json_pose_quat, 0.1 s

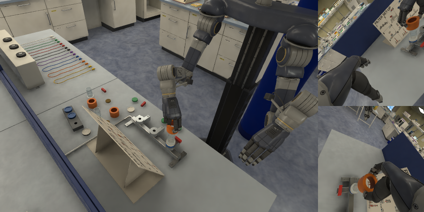R 522 -28 229, 0 0 -100, 50 87 0, 51, tips 15 13 124, 24 79 125, 7 79 125, -10 43 56, -22 42 50. L 443 299 292, 0 0 -100, -96 28 0, 96, tips 15 12 123, 21 -106 124, 4 -106 125, -13 -107 122, -28 -104 102. Base. Camera 1007 328 895, -54 -50 -68, -71 70 4
{"right": {"position": [0.522, -0.028, 0.229], "rotation": [0.001, 0.259, 0.966, -0.002], "gripper": 0.051, "thumb": [0.015, 0.013, 0.124], "index": [0.024, 0.079, 0.125], "middle": [0.007, 0.079, 0.125], "ring": [-0.010, 0.043, 0.056], "little": [-0.022, 0.042, 0.050]}, "left": {"position": [0.443, 0.299, 0.292], "rotation": [0.001, 0.602, -0.798, 0.000], "gripper": 0.096, "thumb": [0.015, 0.012, 0.123], "index": [0.021, -0.106, 0.124], "middle": [0.004, -0.106, 0.125], "ring": [-0.013, -0.107, 0.122], "little": [-0.028, -0.104, 0.102]}, "base": [0.000, 0.000, 0.000]}

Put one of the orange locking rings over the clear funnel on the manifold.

{"right": {"position": [0.522, -0.030, 0.223], "gripper": 0.036, "thumb": [0.016, 0.027, 0.122], "index": [0.024, 0.072, 0.124], "middle": [0.006, 0.070, 0.123], "ring": [-0.011, 0.043, 0.055], "little": [-0.021, 0.041, 0.051]}, "left": {"position": [0.443, 0.300, 0.292]}}
